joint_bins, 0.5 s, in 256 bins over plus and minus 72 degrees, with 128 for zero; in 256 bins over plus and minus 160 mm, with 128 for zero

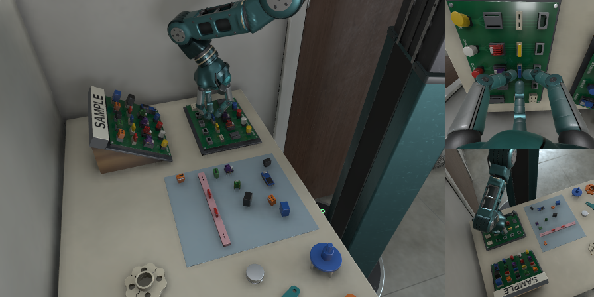R joints 19 15 57 -4 -111 -11, 354 -91 806, 2 5 -100, 99 -15 1, 13, tips 0 -15 153, 13 8 153, -13 7 152. Torso joints 839. Base. Camera 274 686 1370, 5 -74 -67, -100 -6 0

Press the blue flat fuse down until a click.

121 125 137 115 125 112 0 128 134 128 122 125 128 134 125 129 128 128 128 128
